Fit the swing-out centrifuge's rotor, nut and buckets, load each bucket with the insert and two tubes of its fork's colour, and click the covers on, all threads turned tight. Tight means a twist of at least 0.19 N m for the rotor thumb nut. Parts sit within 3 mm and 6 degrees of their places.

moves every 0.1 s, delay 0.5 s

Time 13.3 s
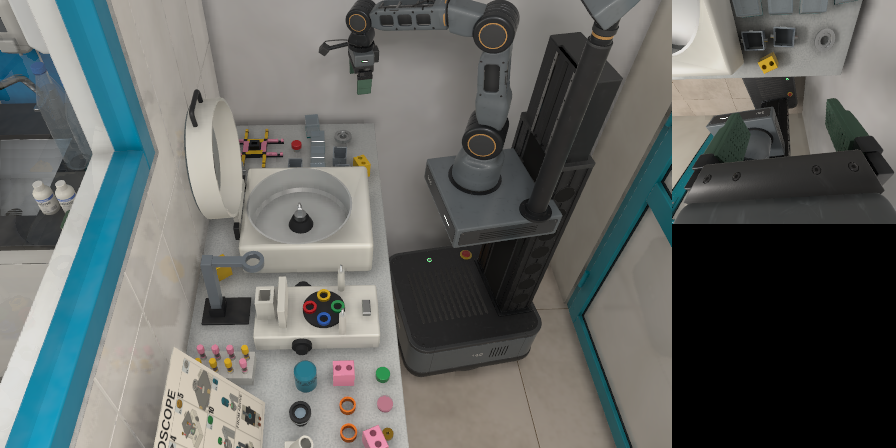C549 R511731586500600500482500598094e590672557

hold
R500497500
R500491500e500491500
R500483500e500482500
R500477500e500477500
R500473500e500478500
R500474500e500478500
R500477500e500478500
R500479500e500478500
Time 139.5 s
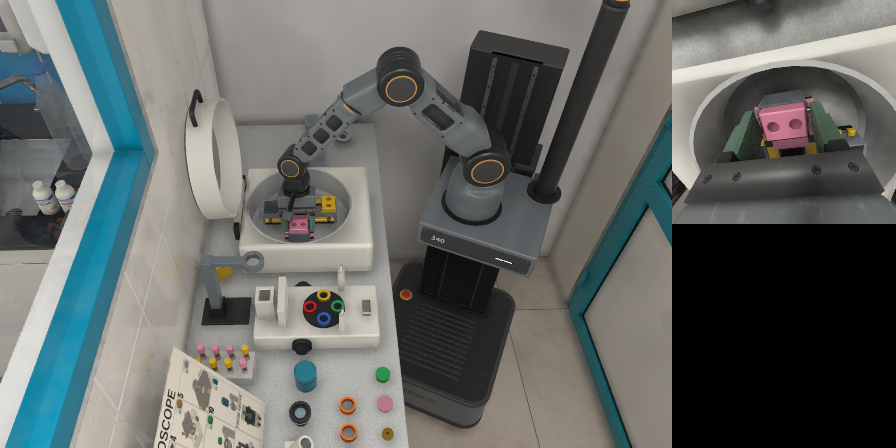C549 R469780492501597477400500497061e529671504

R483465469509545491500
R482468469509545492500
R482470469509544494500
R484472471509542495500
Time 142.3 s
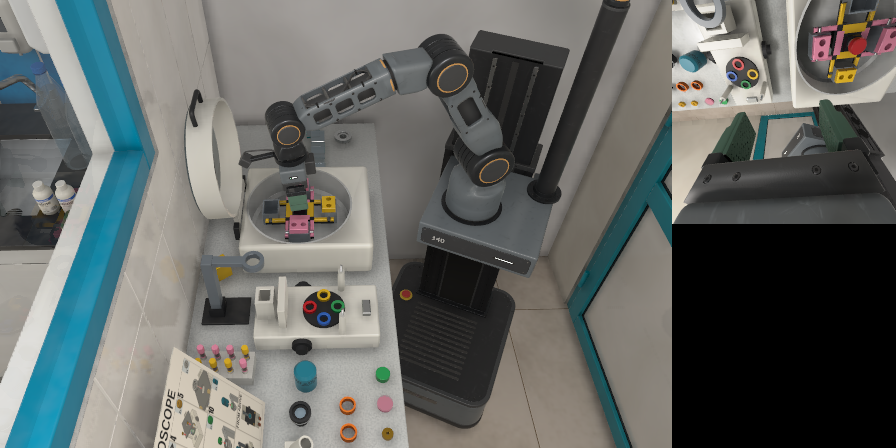C549 R474725470508600501489500599080e549658494

B495500508
B487500523
R501500500 B477499540
B468498555
R501499500 B462498564
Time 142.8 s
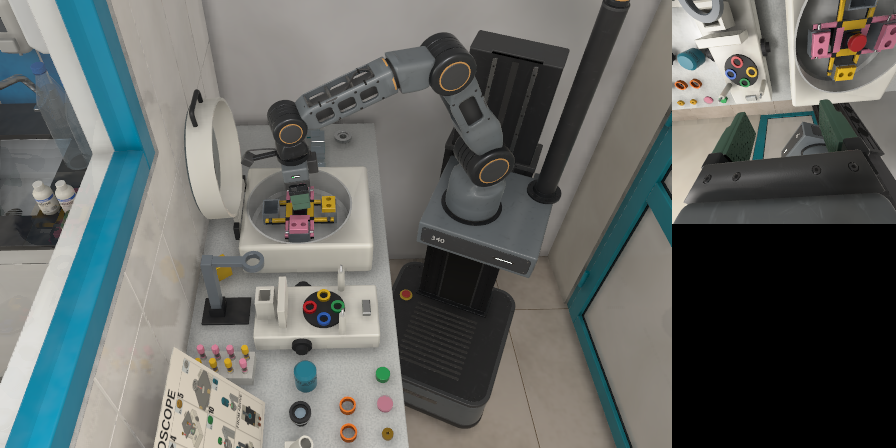C549 R475725470508600501489500599080e550658494

R500500500500499500500 B457497569
B456497571
R501500500 B459497568
R500500499 B462498561
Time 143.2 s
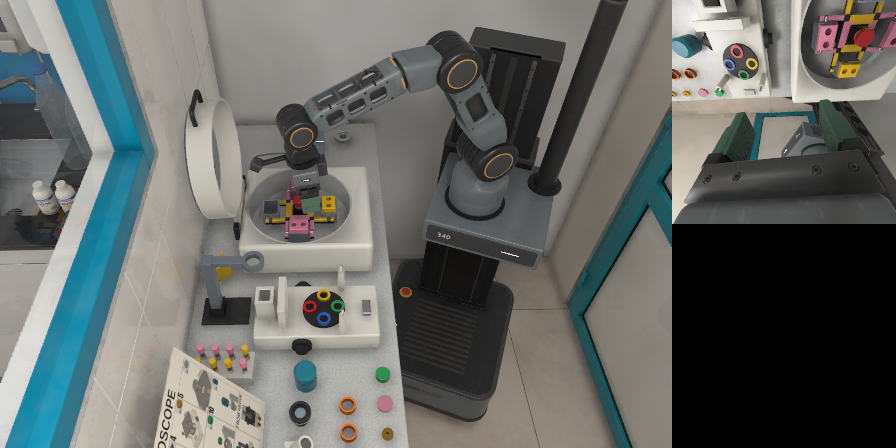C549 R484725466508600502479500598080e555658498

B468498552
B477499538
R499500499 B486499522
B497500508
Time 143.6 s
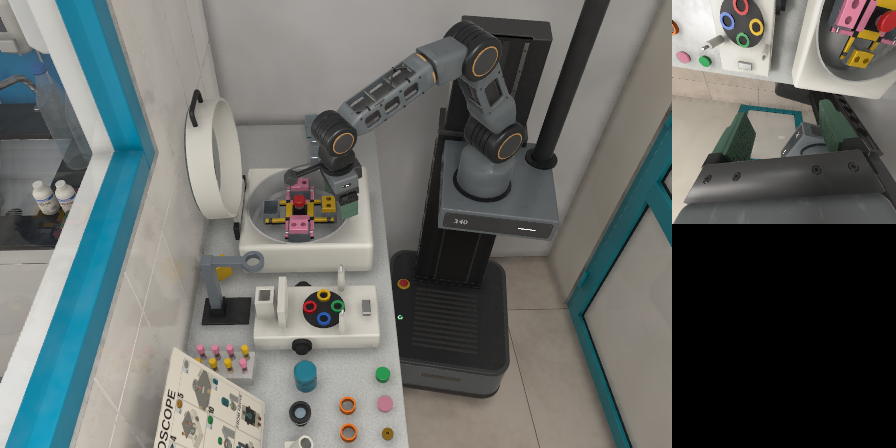C549 R503725462508600503458500591080e566658508

R498500500500501500500 B507500510
R499501499 B517500524
R501501498 B526501541
B534501555
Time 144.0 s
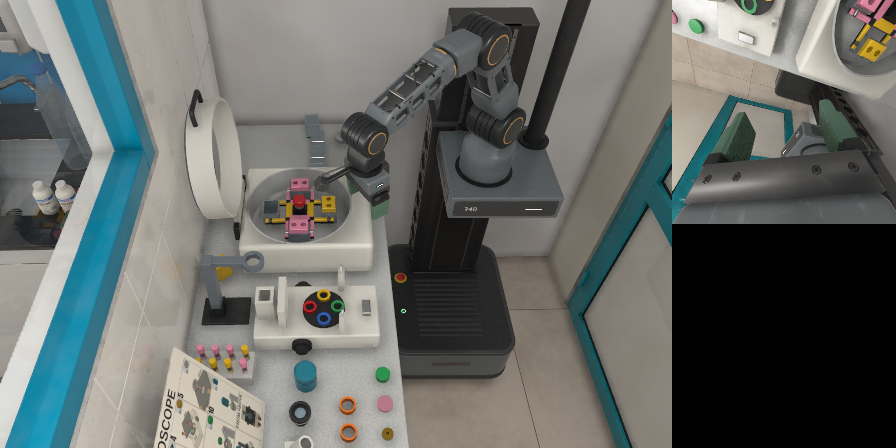C549 R514725462507600504447500585080e571657515

B541502565
R501500499 B545503571
R501500499500499500500 B549503576
B550504576
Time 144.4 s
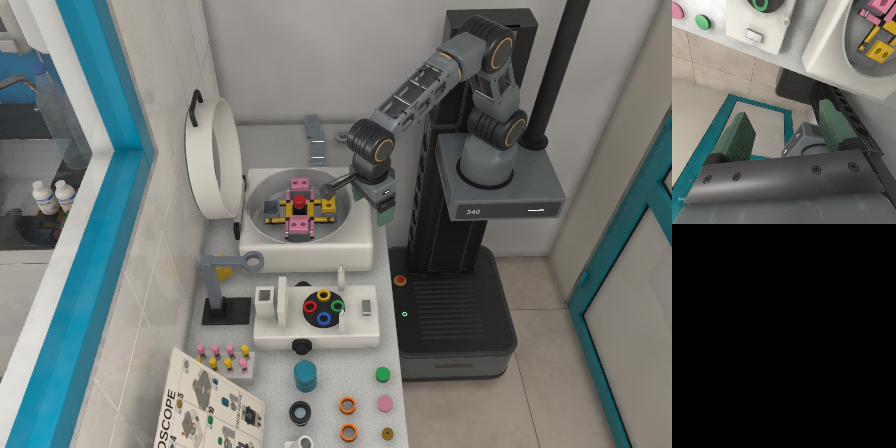C549 R519725452507600504443500582080e574658508

B550504576
B547504572
B542503561
B536502552
